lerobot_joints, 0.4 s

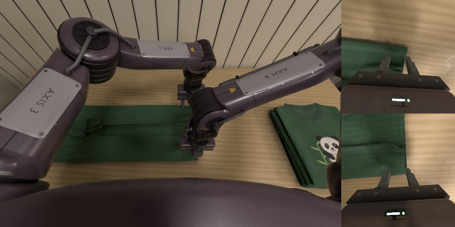R joints 103 26 -118 132 -66 -6 12, 294 -85 55, 0 0 -100, 1 -100 0, 43. L joints 97 -12 -118 62 -67 20 -14, 509 -85 54, 0 0 -100, 0 -100 0, 43. Torso joints 706. Base. Head 0 58. Camera 125 -2 602, 53 0 -85, 0 -100 0
{"right_j1.pos": 102.8, "right_j2.pos": 25.6, "right_j3.pos": -118.0, "right_j4.pos": 131.9, "right_j5.pos": -65.6, "right_j6.pos": -6.2, "right_j7.pos": 11.9, "right_grip.pos": 39, "left_j1.pos": 97.4, "left_j2.pos": -11.5, "left_j3.pos": -118.1, "left_j4.pos": 61.7, "left_j5.pos": -66.7, "left_j6.pos": 20.1, "left_j7.pos": -14.3, "left_grip.pos": 39, "t1.pos": 705.6, "forward.pos": 0.0, "left.pos": 0.0, "turn_left.pos": 0.0, "pan.pos": -0.1, "tilt.pos": 58.0}

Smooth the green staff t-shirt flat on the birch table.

{"right_j1.pos": 101.0, "right_j2.pos": 24.8, "right_j3.pos": -119.2, "right_j4.pos": 130.5, "right_j5.pos": -64.7, "right_j6.pos": -8.1, "right_j7.pos": 11.1, "right_grip.pos": 39, "left_j1.pos": 96.0, "left_j2.pos": -11.8, "left_j3.pos": -118.9, "left_j4.pos": 60.7, "left_j5.pos": -65.9, "left_j6.pos": 19.4, "left_j7.pos": -14.6, "left_grip.pos": 40, "t1.pos": 705.6, "forward.pos": -0.1, "left.pos": 0.0, "turn_left.pos": 0.0, "pan.pos": -0.3, "tilt.pos": 57.9}
